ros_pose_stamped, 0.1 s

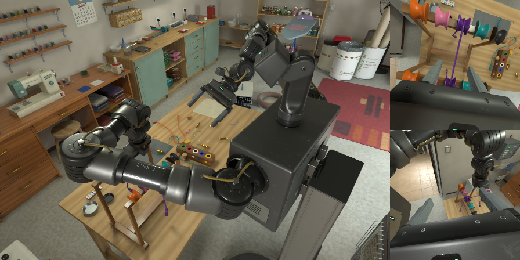R 328 60 652, 20 85 -50, 96 -7 27, 110. L 552 230 422, 32 -2 -95, 15 -99 7, 60. Base. Camera -126 574 1112, 55 -57 -61, -74 -67 -5
right_pose: {position: {x: 0.3282, y: 0.0596, z: 0.6517}, orientation: {x: -0.585, y: -0.637, z: -0.437, w: 0.246}}
right_gripper: {position: 0.1100}
left_pose: {position: {x: 0.5515, y: 0.2300, z: 0.4218}, orientation: {x: 0.983, y: 0.081, z: 0.162, w: 0.024}}
left_gripper: {position: 0.0600}
base: {forward: 0.0000, left: 0.0000, turn_left: 0.000}

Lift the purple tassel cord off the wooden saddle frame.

right_pose: {position: {x: 0.3281, y: 0.0598, z: 0.6517}, orientation: {x: -0.585, y: -0.637, z: -0.437, w: 0.246}}
left_pose: {position: {x: 0.5539, y: 0.2297, z: 0.4161}, orientation: {x: 0.983, y: 0.081, z: 0.162, w: 0.024}}
